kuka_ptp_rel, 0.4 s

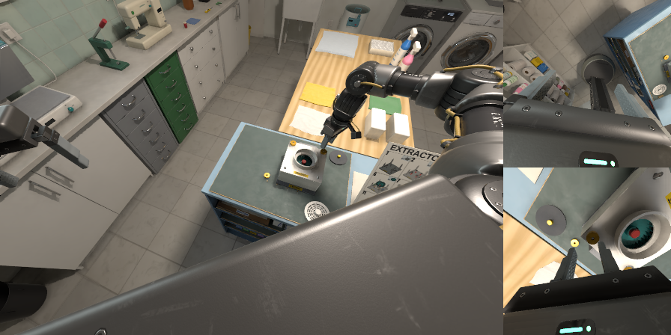R joints 76 63 -92 91 -75 -7 100, 469 -493 149, 0 0 -100, -29 96 0, 40. L joints -47 137 72 128 -81 32 172, 410 280 453, 0 0 -100, 0 -100 0, 110. Torso joints 941. Base. Head -20 58. Camera 115 -23 742, 50 -18 -85, -34 -94 0

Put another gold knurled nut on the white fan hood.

R: PTP_REL {A1 3.84, A2 -1.54, A3 -5.54, A4 -4.78, A5 2.15, A6 3.04, A7 -37.64}
